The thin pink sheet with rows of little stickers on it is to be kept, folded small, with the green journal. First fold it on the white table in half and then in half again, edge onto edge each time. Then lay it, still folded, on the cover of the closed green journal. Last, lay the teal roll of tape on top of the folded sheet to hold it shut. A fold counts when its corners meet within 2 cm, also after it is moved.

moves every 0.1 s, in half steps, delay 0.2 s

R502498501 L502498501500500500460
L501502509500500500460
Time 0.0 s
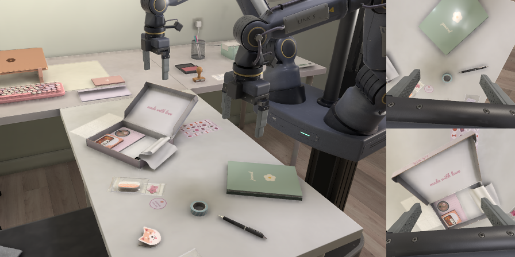C529 R472605536500600500560500420110e534523577 L535606445500600500560500420110e608523460

L501506522500500500460
L500514545
L497522571500502500500
L495530594500502500460
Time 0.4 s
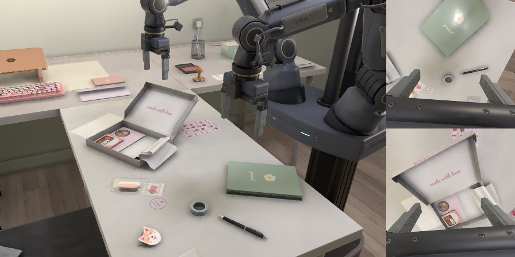C529 R472605536500600500560500420110e534523577 L535608449500600500560500420101e608522462

L494534602500502500460
L493536604500502500468
L493536606
L493534604
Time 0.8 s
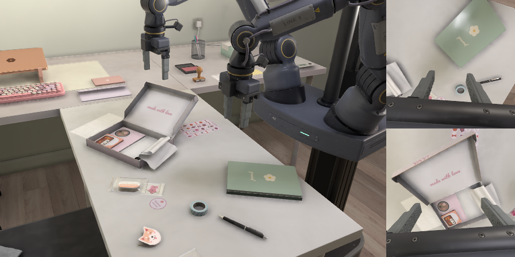C529 R472605536500600500560500420110e534523577 L533615469501600500559499419043e604522468

L495536605501502503500
L494534602
L493534604
L495536605500502500500
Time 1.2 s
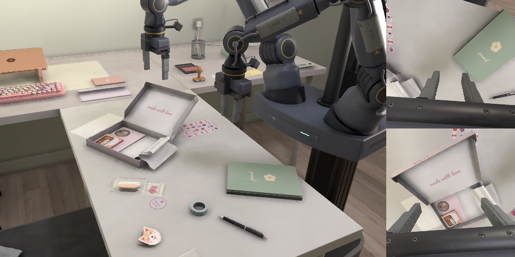C529 R472605536500600500560500420110e534523577 L532622490500600500558500418040e598522477

L495536605
L493534604
L493534604502502501500
L495534605
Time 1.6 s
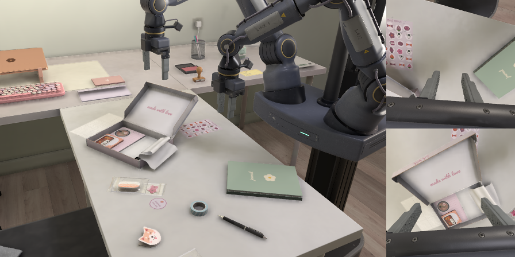C529 R472605536500600500560500420110e534523577 L531630512500600499557499418040e590526488

L495536605500502500500
L494534602
L494532596
L497524578502502501500
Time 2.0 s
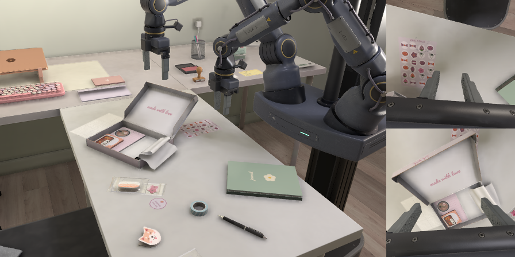C529 R472605536500600500560500420110e534523577 L529637533501600499556499417040e584532502

L499518555
L500508528
L500502511
hold
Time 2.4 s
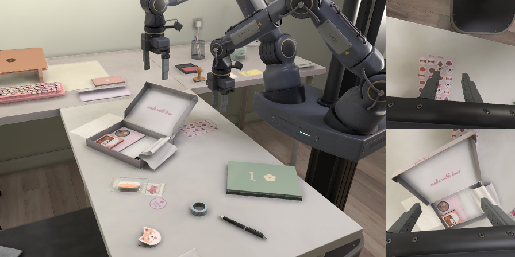C529 R472605536500600500560500420110e534523577 L528641545501600500555499417040e581536510

hold
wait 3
L505496498
hold
hold
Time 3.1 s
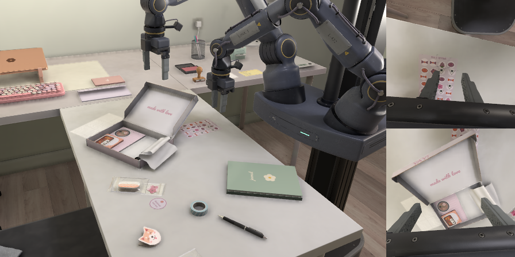C529 R472605536500600500560500420110e534523577 L528641546500600500555500417040e581536510

hold
L500512504
L500528511499502502500
L500552517499504502500
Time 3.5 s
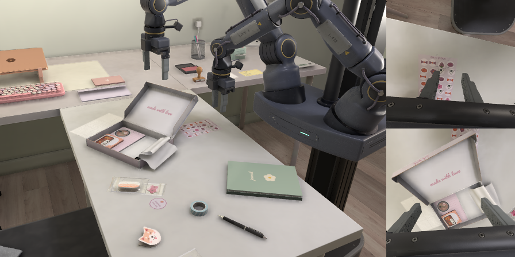C529 R472605536500600500560500420110e534523577 L528642546500600500555500417040e581537510

L498568523500506500500
L499566521
L501548515
L502532507
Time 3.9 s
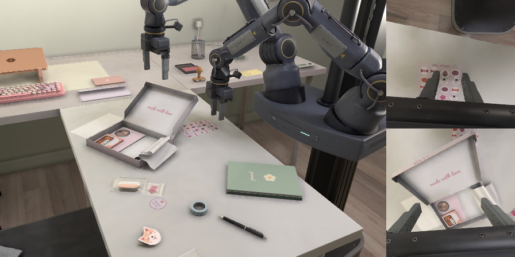C529 R471605536500600500560500420110e534523577 L528654550501600500553499415040e576544515

L501524503501502503500
L502520501
L502518501
L503510499
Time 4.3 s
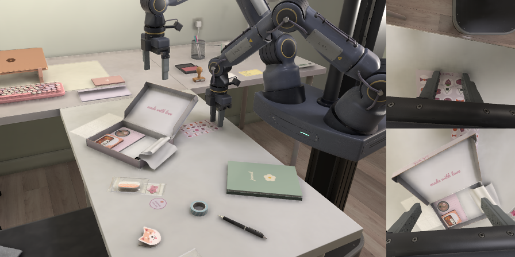C529 R472605536500600500560500420110e534523577 L528660551500600500552500415040e574548517

hold
hold
L510506489500498500500
L521506478500496500500
L533506463500494500500
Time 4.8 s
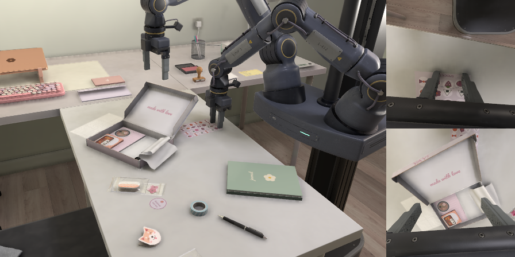C529 R472605536500600500560500420110e534523577 L528661551500600500552500415040e574548517

L541504453500494500500e507476469
L545504448501494498500e508476467
L545504446501494498500e509476469
L545504448500492500500e512476474
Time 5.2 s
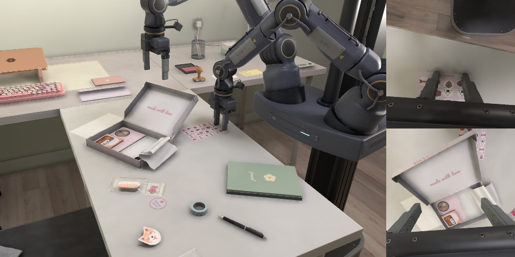C529 R472605536500600500560500420110e534523577 L534661544500600500555500417040e576543512

L545504448500492500500
L545504448500492500500
L544504450500494500500
L539504457500494500500
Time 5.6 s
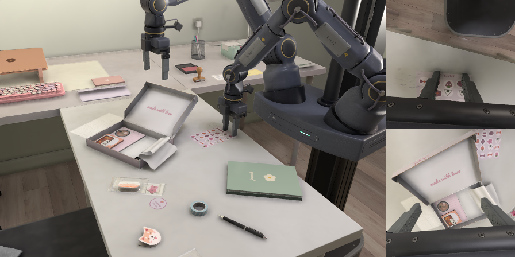C529 R472605536500600500560500420110e534523577 L541661534500600500559500419040e579537507

L529502468500496500540
L516494480500496500540
L506482489501498498540
L489478490500500500540
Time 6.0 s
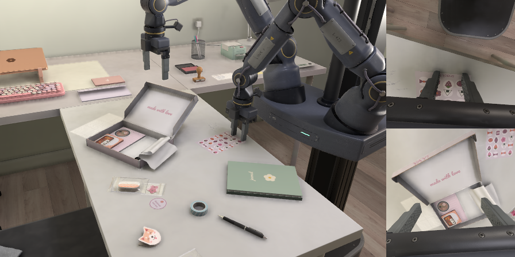C529 R472605536500600500560500420110e534523577 L548661526500600500562500422040e582534504

L474484484500500500540
L463492478500500500540
L458496476500500500529
L456498475
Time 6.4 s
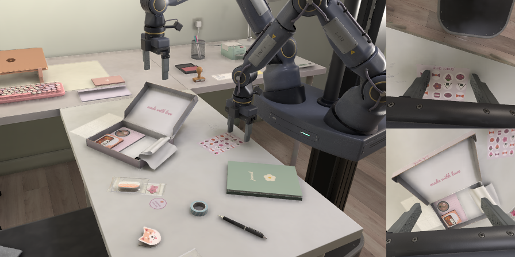C529 R472605536500600500560500420110e534523577 L544657524500600500563500422088e582534500

L458498476
L465498480
L474498484
L486498491
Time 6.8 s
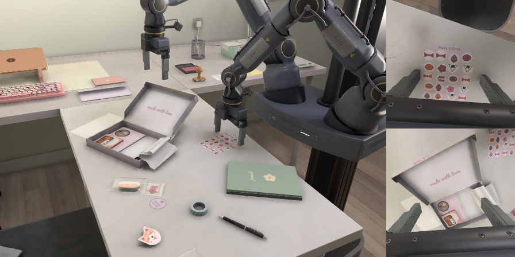C529 R471605536500600500560500420110e534523577 L535657519500600500563500422110e578537497

hold
hold
L501504503
L499510504500502500500
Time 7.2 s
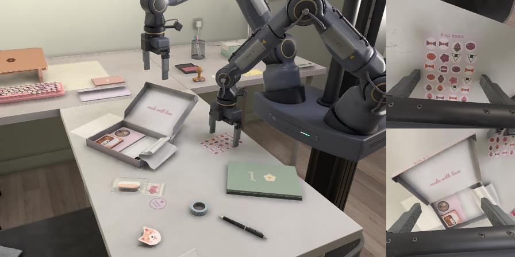C529 R472605536500600500560500420110e534523577 L532657517500600500563500422110e578538496

L499514502
L502514501
L503514499
L502512501500500500460
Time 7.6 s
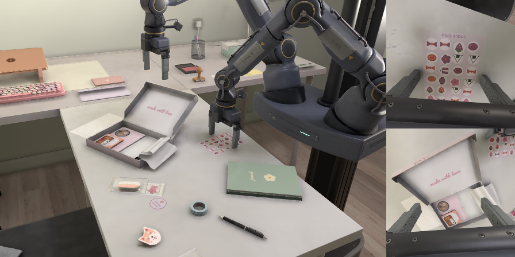C529 R471605536500600500560500420110e534523577 L532660518500600500562500421110e576540496

L502506501499500502460
L502502501499500502460
L502500501500500500500
L505500498501500498490
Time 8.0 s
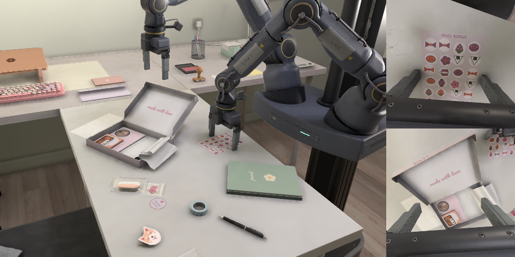C529 R472605536500600500560500420110e534523577 L532661518500600500562500421098e576541497

L503500499500500500490
L502500501500500500490
L502500501500500500490
L502500501500500500490
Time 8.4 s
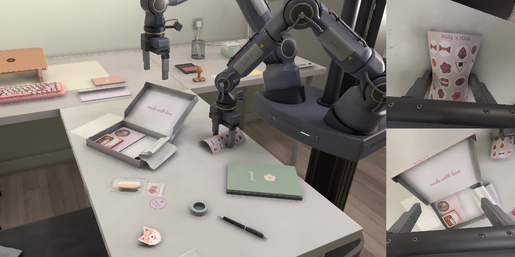C529 R472605536500600500560500420110e534523577 L532661518500600500562500421083e576541497

L503500499500500500490
L503500499500500500490
L503500499500500500490
L502500501500500500490
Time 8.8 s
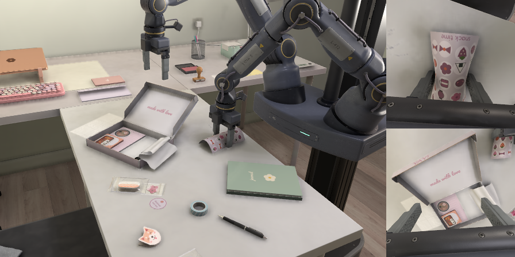C529 R472605536500600500560500420110e534523577 L532661518500600500562500421073e576541497

L502498501500500500490
L502496501500500500490
L502496501500500500490
L503496499499500502490
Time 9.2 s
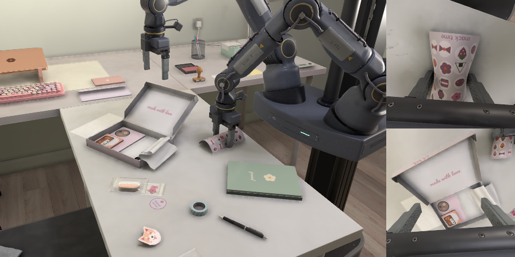C529 R471605536500600500560500420110e534523577 L532661518500600500562500421063e576541497

L503498499499500502490
L503498499500500500490
L502500501500500500490
L502500501500500500490
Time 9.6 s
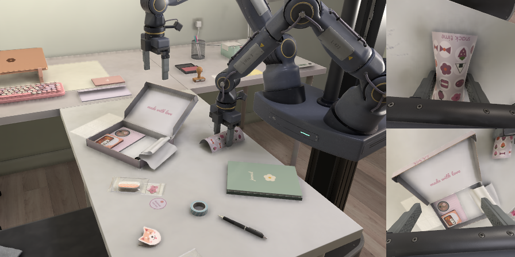C529 R472605536500600500560500420110e534523577 L532660518500600500562500421053e576540497

L503498499500500500490
L503498499500500500490
L503498499500500500490
hold
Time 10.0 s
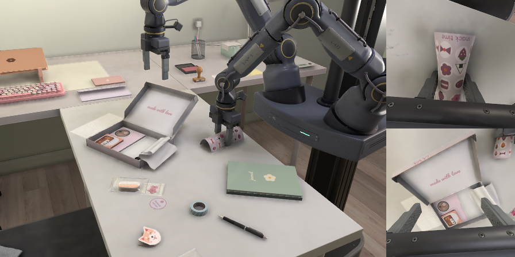C529 R472605536500600500560500420110e534523577 L532661518500600500562500421043e576540497

hold
hold
L502498501500500500490
L502498501500500500490
L502500501500500500490
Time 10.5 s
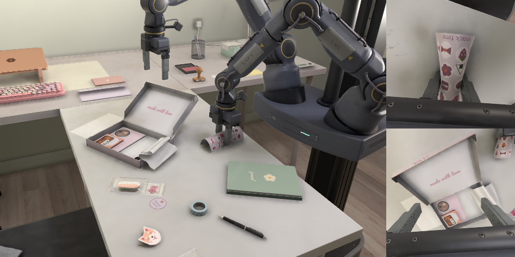C529 R472605536500600500560500420110e534523577 L532661518500600500562500421033e576540497

L502500501500500500490
L503498499499500502491
L503498499499500502493
hold
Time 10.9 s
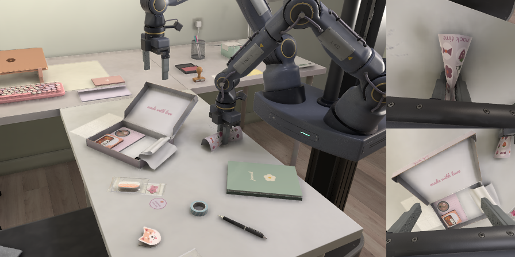C529 R472605536500600500560500420110e534523577 L532661518500600500562500421008e576540497

L502498501500500500495
L502498501500500500540
L502496501500500500540
L503496499500500500540
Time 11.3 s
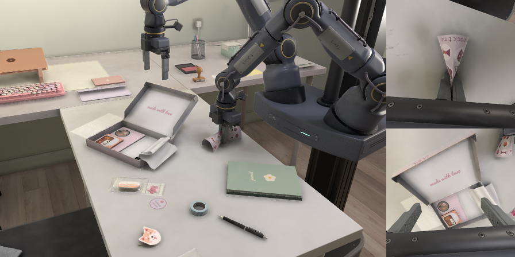C529 R472605536500600500560500420110e534523577 L532660518500600499562500421002e576540497

L503498499502500501540
L503498499502500501540
L500498500500500500540
L502498501500500500540
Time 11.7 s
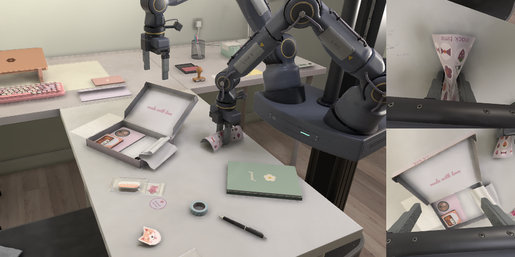C529 R472605536500600500560500420110e534523577 L532660518500600500562500421039e576540497

L502500501500500500540
L503500499500500500540
L503498499500500500539
L503498499
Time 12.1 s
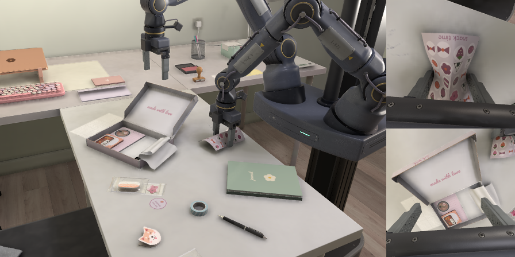C529 R472605536500600500560500420110e534523577 L532660518500600500562500421079e576540497

hold
hold
L493498491500498500500
L479498482500496500500
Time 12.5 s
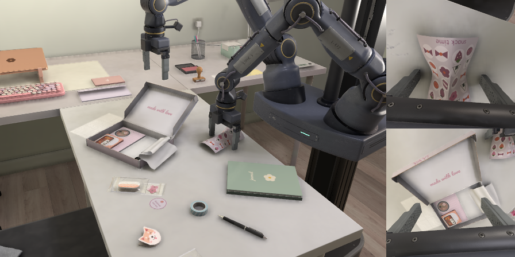C529 R472605536500600500560500420110e534523577 L532660518500600500562500421110e576540497

L463500467500492500500
L457500461500492500460
L465502468499492502460
L481504482499496502460
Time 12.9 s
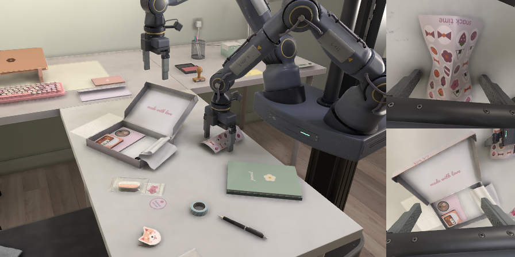C529 R471605536500600500560500420110e534523577 L525660512501600500565500424110e574543493

L494504493
L501502498500500500460
L503500499500500500490
L503500499500500500490
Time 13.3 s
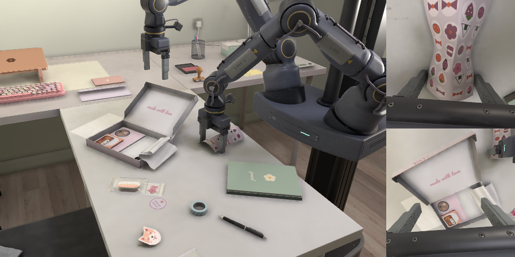C529 R472605536500600500560500420110e534522577 L522661510500600500567500425072e573545492

L502500501500500500490
L502500501500500500490
L502500501500500500490
L503500499500500500490
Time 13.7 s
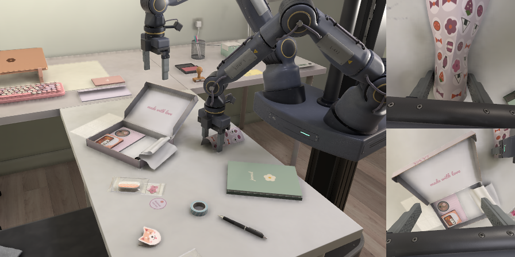C529 R472605536500600500560500420110e534523577 L522661510500600500567500425051e573545492

L504502500500500500490
L503500499500500500490
L502498501
L503496499500500500490
L503496499500500500490
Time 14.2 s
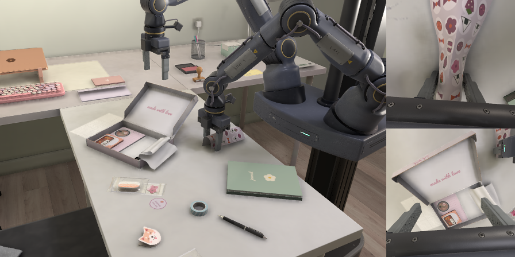C529 R472605536500600500560500420110e534523577 L522661510500600500566500425040e573545492

L502496501499500502490
L502498501
L502498501500500500490
L503498499500500500490
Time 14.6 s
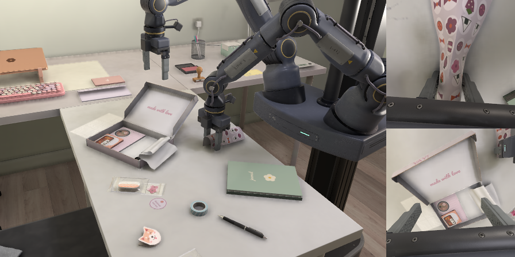C529 R472605536500600500560500420110e534523577 L522661510500600500566500425030e573544492

L503498499500500500490
L502498501500500500490
L502498501500500500490
L502500501500500500490
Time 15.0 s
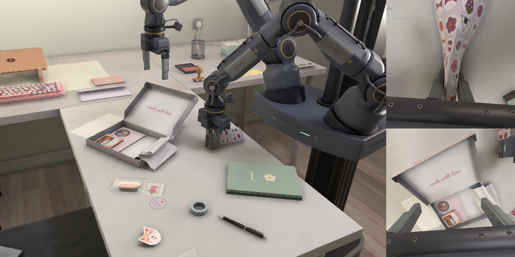C529 R472605536500600500560500420110e534522577 L522660510500600500566500425021e573545492

hold
hold
L503498499500500500494
L503498499500500500494
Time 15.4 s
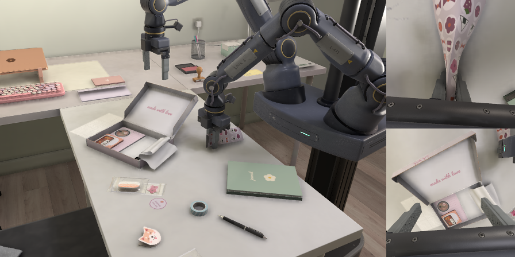C529 R472605536500600500560500420110e534522577 L522661510500600500566500425012e573545492

L503498499500500500494
hold
hold
L502498501499500502495
hold
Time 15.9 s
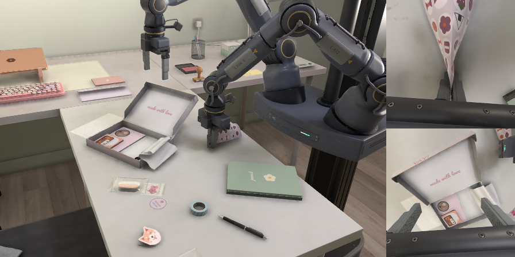C529 R472605536500600500560500420110e534523577 L522661510500600500566500425003e573545492

hold
hold
L503498499500500500540
L503496499500500500540
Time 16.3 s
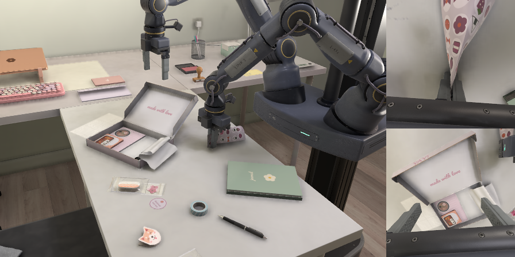C529 R472605536500600500560500420110e534523577 L522661510500600499566500425002e573544493

L502496501500500500540
L502498501502500501540
L502498501502500501540
L503498499500500500540
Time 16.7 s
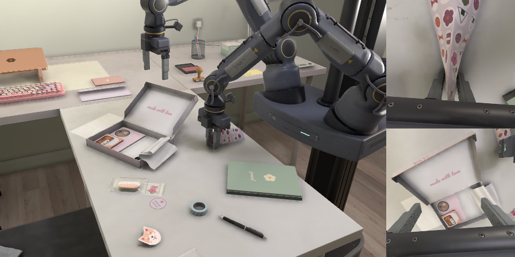C529 R472605536500600500560500420110e534523577 L522660510500600500566500425037e573544492

L502498501500500500540
L503500499500500500540
L503498499500500500530
hold
